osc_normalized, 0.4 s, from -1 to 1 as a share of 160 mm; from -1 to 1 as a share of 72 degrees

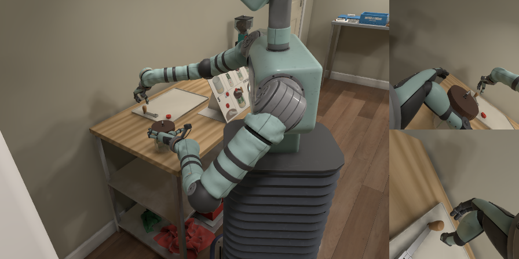R 591 -514 77, -14 -28 -95, 89 -45 0, 41, tips 13 13 104, 20 67 106, 5 67 105. L 400 -140 139, 5 -99 -14, -100 -5 0, 81, tips 13 30 91, 17 -108 92, 4 -109 92. Base. Camera 185 883 779, 8 -84 -53, -100 -7 -4

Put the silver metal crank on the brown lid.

[0.004, -0.007, -0.206, 0.001, 0.001, -0.032, -0.04, 0.000, 0.000, 0.000, 0.000, 0.000, 0.000, 0.000, 0.000, 0.000, 0.000, 0.000, 0.000, 0.000, 0.000, 0.000, -1.00, 0.000, 0.000, 0.000, 0.000, 0.000, 0.000, 0.000, 0.000, 0.000, 0.000, 0.000, 0.000]
